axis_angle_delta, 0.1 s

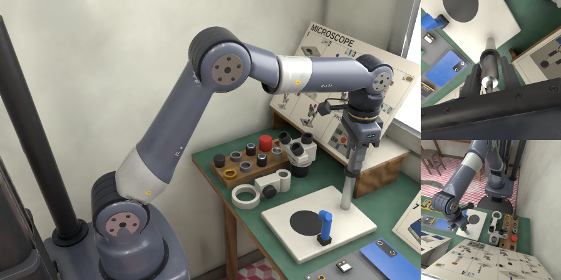R 607 -108 183, 0 -1 -100, 41 91 -1, 33. Base. Camera -2 -611 766, 34 75 -57, 89 -45 -6

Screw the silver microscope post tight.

position: 0.0 0.0 0.0; rotation: -0.21 0.82 0.53 0.1; gripper: 0.0
base: 0.0 0.0 0.0
